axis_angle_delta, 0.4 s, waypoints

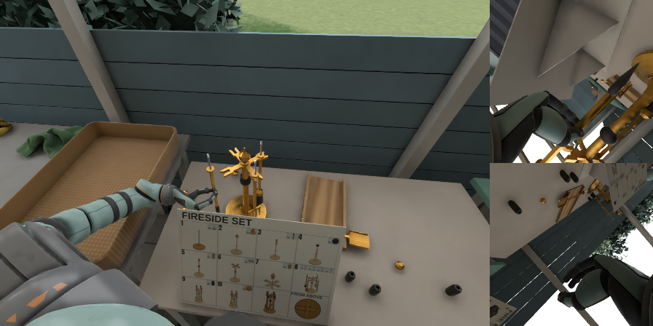R 457 -439 291, 97 -26 -1, 26 96 -5, 16, tips 13 25 105, 20 54 105, 6 53 105. L 389 364 202, 89 -45 -1, 45 89 -2, 3, tips 12 -28 104, 16 -44 105, 4 -44 105. Base. Head 32 44. Camera 78 44 768, 59 38 -71, 53 -85 -2

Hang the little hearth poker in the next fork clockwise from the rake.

right position: 0.0 0.0 0.0; gripper: 1.6; thumb: 0.0 0.0 0.0; index: 0.0 0.0 0.0; middle: 0.0 0.0 0.0
left position: 0.6 -0.5 -0.5; rotation: 0.67 -0.74 0.06 0.7; gripper: 0.0; thumb: 0.1 -1.7 -0.6; index: 0.0 1.2 -0.5; middle: 0.0 0.5 -0.2
base: 0.0 0.0 0.0
head: -0.1 0.0
